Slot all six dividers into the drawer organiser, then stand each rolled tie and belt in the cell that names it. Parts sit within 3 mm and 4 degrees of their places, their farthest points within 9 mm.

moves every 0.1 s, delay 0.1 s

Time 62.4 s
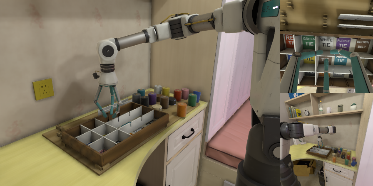C520 R464600460500600500593500537030t500479699i519511700m481511700e543505493

R500501537500524500500i496498500m504498500
R500501537501524500500t500501500i498499500m502499500
R500501537501523500500t500508497i489494496m511494496
R500500536501523500500t500502499i498499499m502498499
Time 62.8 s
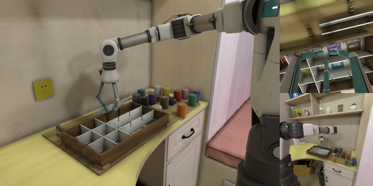C520 R463601473500600500600500510019t500484699i514508699m487508699e547505494

R500500537500524500500t500505499i494497498m506496498
R500500537500524501500t500496502i505503502m495503502
R500501537500524501500i504502502
R500501536501523500500m495503502
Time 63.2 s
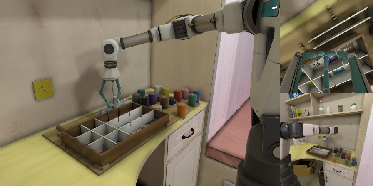C520 R463601486500600499598500482012t500486699i510506698m490506698e549506495

R500501536501524500500
R499500536501524500500
R500500536500524500500
R500500535500522500500
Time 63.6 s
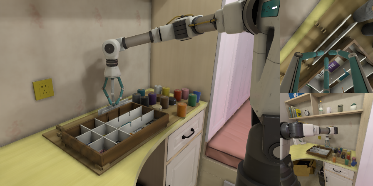C520 R463602499500600500589500455018t500484699i513507699m487508699e550506496

R500500531501520500500
R500500520501514500500
R501499509
hold
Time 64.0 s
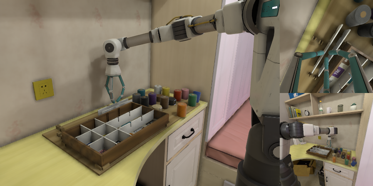C520 R462603509500600500577500437018t500484699i513507699m487508699e548507495

hold
R501498499
hold
R500502499
R500510499
R500518498t500505500i496498500m504498500
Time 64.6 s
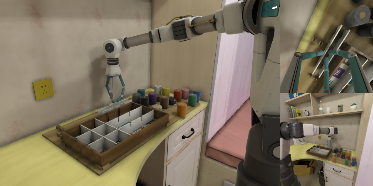C520 R462603509500600500577500436018t500484699i513507699m487508699e548507495

R500522498500499501500
R499518498t500505500i496498500m504498500
R500510498t500505500i496498500m504498500
R500503498t500505500i496498500m504498500
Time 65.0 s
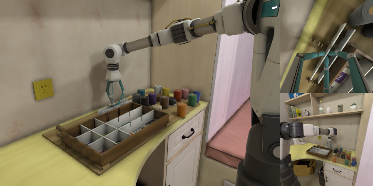C520 R462610509500600500577500437008t500490699i509505699m491506699e547511494

Rt500499500i501500500m504497500
Ri501500500m504496500
Rm504496500
Rt500506498i495496498m504497498
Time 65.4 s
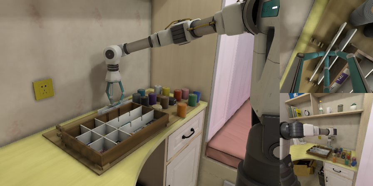C520 R462611509499600500577500437006t500489700i509505700m495504700e547511494

Rt500513496i487492495m510493494
R501493499t500517494i481489492m516489491
R501483499t500516494i482489492m517488491
R501470499m516489491
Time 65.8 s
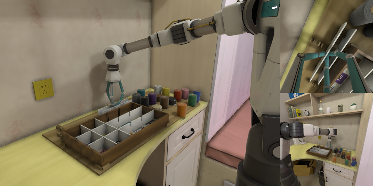C520 R462610509499600500577500437000t500492699i505504699m497504699e547511494

R501460498
R501458498e503482504
R501460499e502482504
R501470499
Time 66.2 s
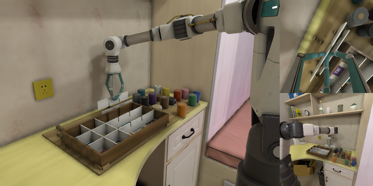C520 R462598509499600500577501437000t500492699i505504699m497504699e549506496

R501482499500500499500
hold
hold
hold
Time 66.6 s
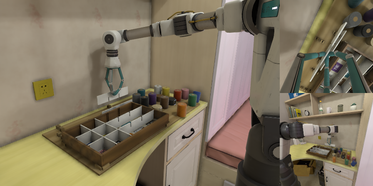C520 R462592509500600500577500437000t500492699i505504699m497504699e550502496

R505497488500493500500
R508497479500486500500
R511496470500479500500
R512496468500477500500
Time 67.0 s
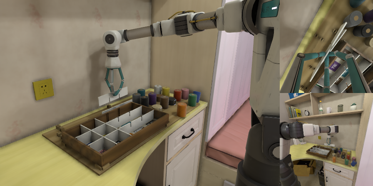C520 R463592505500600500583500444000t500492699i505504699m497504699e551502497

R512496467500476500500
R512497468500476500500
R511497469500475500500
R511498470500475500500
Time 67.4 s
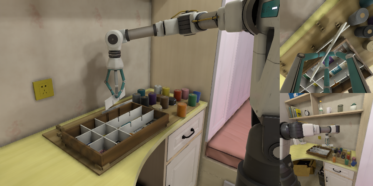C520 R467591495500600500595500470000t500492699i505504699m497504699e555501499

R511498471500475500500
R511498471500476500500
R510498472500476499500
R510498472500475499500
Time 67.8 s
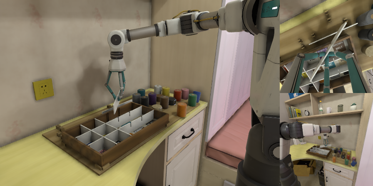C520 R470591485499600500600501499000t500492699i505504699m497504699e557501499

R510499472499475499500
R510499472499475500500
R510498473499476500500
R510498473500476500500
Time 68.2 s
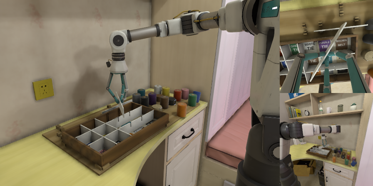C520 R474591476500600500596500528000t500492699i505504699m497504699e558501500

R510499473500476500500e500497500
R510500473500475501500
R510501472500475501500
R511504472500476502500
